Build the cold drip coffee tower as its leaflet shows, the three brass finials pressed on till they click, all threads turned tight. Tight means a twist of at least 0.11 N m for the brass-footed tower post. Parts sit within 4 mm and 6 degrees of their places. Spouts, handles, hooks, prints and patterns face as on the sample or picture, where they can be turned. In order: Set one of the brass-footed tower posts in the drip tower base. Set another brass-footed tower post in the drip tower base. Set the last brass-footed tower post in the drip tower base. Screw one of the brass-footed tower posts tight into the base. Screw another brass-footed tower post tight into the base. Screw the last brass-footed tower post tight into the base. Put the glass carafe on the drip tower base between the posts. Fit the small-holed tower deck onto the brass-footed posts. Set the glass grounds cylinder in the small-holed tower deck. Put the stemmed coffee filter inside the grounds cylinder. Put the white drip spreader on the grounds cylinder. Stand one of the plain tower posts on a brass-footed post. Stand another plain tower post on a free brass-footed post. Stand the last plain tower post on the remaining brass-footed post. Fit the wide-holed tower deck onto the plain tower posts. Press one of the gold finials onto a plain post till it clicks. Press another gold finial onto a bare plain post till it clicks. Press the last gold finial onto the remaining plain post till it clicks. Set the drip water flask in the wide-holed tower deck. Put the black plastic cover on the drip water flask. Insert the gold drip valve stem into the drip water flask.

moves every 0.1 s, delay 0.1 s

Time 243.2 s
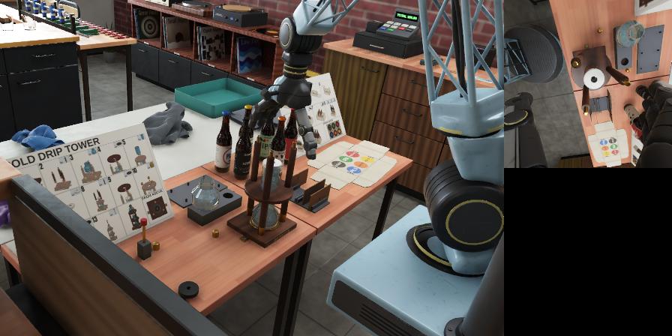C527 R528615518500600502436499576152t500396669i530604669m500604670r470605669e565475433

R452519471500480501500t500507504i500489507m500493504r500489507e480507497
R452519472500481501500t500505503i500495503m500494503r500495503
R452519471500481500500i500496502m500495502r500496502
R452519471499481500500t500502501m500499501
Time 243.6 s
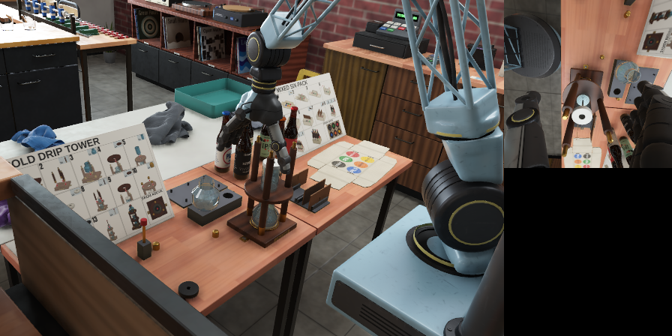C527 R509623505500600501417499555152t500404674i530594676m500595676r470595676e556478432

R452519471499481501500t500512505i500493503m500495503r500494503
R452519471499481501500t500501500i500499500m500500501r500498501
R453520471500480501500t500504502i500498501m500498501r500498501e474514495
R452519471500480501500t500496498i500502499m500501500r500501500
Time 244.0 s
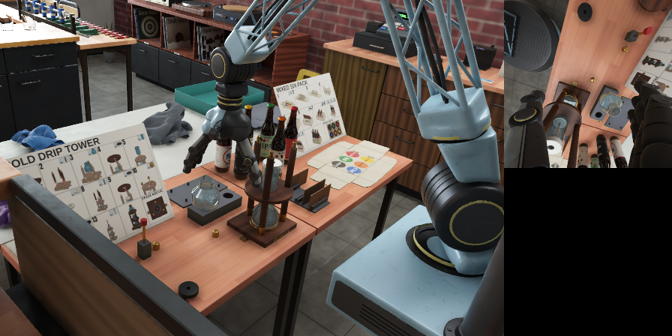C527 R487632491500600500404500527152t500409676i530590678m500592678r470591678e546483430

R452519471500481501500t500497499
R452519472500481501500
R453520472500481500500i500501500m500499500
R453519471499481500500
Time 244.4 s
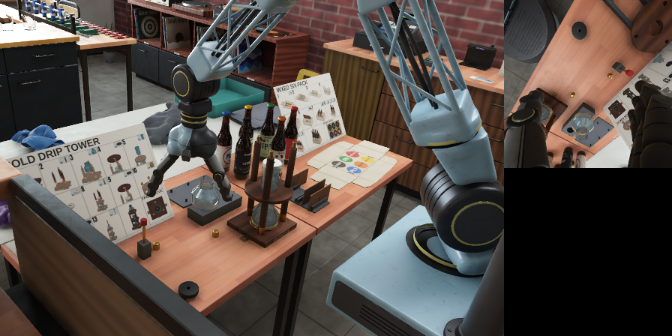C527 R468640479500600500400500499152t500406675i530591677m500592678r470592678e534491428

R452519471499481501500e472520495
R452519471500481501500
R452520470500481501500
R453520471500481501500
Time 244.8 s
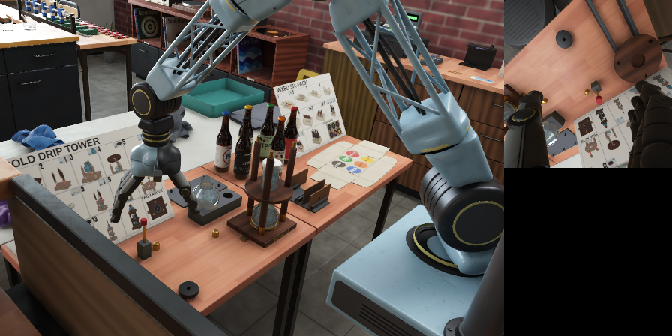C527 R448648466501600500404501472152t500406675i530592677m500591678r470592678e522500426

R454520473500480501500
R454521472500480501500
R456523473500481501500
R460523476500481501500e475530496
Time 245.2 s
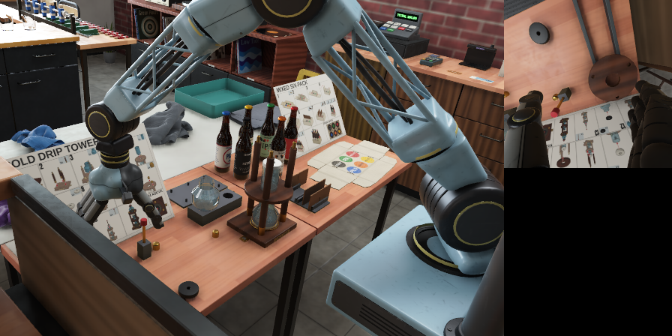C527 R432656455501600500414501449152t500406675i530592677m500591678r470592678e511511424

R470521483500481501500
R481518488500482501500
R492511496500489501500
hold
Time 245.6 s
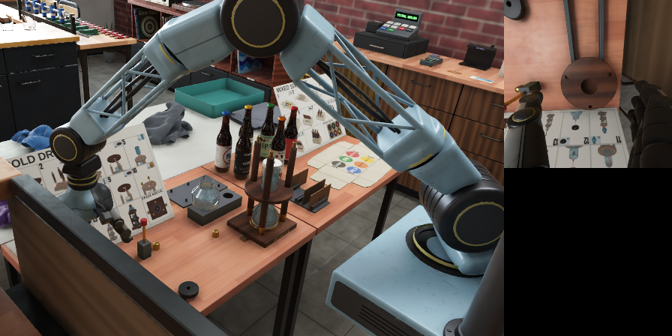C527 R421664448501600500430501428152t500406675i530592677m500591678r470592678e505520424

hold
R501499500500500500500
hold
hold
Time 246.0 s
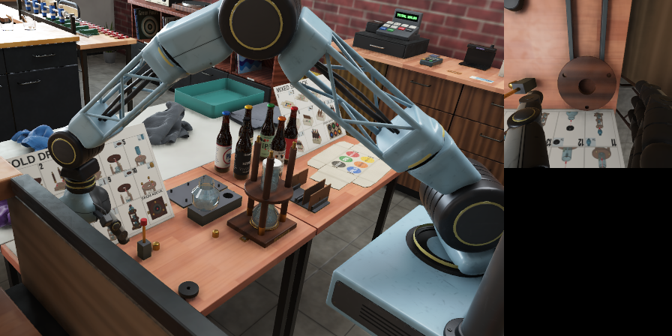C527 R421664448501600500431501427152t500406675i530592677m500591678r470592678e505520424

R501506500
R501512501499500500500
R501519501
R501521501
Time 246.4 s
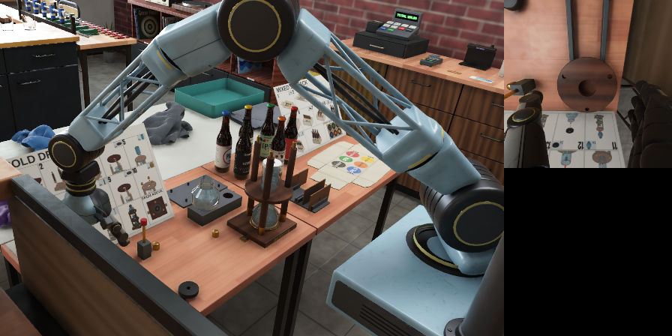C527 R421668448501600500431500427152t500406675i530592677m500591678r470592678e503522425

R502523501
R501523501
R500520501500500501500
R500516500
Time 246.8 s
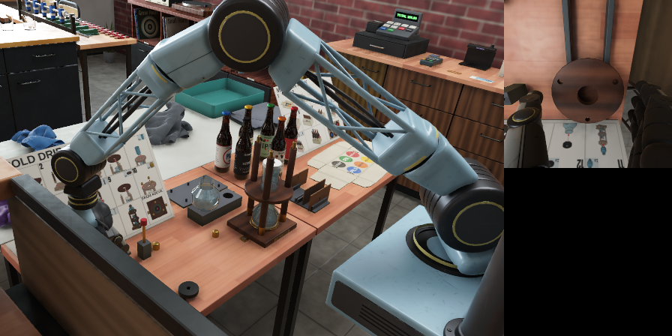C527 R421678448501600499431500427152t500406675i530592677m500591678r470592678e500527427

R500508499
hold
R501500500
Rt500503501i500498501m500499501r500497501
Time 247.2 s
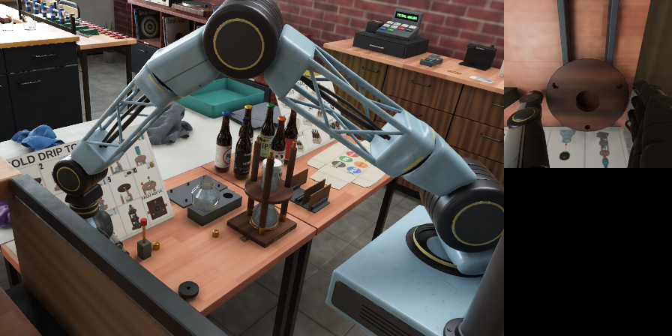C527 R421680448500600499431500427152t500406675i530592677m500591678r470592678e499529427

Rt500506501i500495501m500495501r500494501
Ri500495500r500495500
Ri500495500m500495500r500496500
R500500500t500503499i500496499m500497499r500496499
